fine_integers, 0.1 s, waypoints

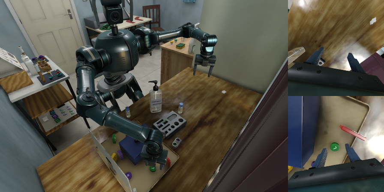R 584 -273 42, 0 -1 -100, 88 47 -1, 58. L 476 297 233, 0 0 -100, 88 48 0, 78. Base. Camera 799 -509 744, -56 52 -65, 71 71 -5
58351,-27313,4234,16105,26947,-146,5845,47570,29712,23346,16074,26946,17,7758,0,0,0

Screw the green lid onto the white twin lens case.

58358,-27258,4286,15995,26923,-185,5845,47566,29676,23358,16076,26944,16,7758,59,-73,-3
